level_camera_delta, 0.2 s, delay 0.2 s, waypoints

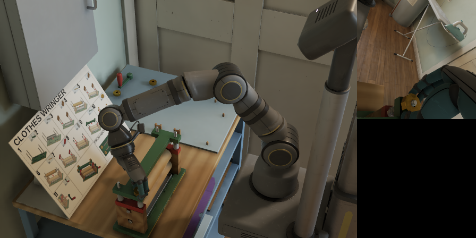R -116 1064 947, 0 100 0, 50 0 -86, 22, tips 11 21 105, 18 56 105, 4 55 105. Base. Camera 1249, -1 65 76, 100 1 0

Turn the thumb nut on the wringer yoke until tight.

R500499500500625501485t504524492i499484495m500493497 B500501500
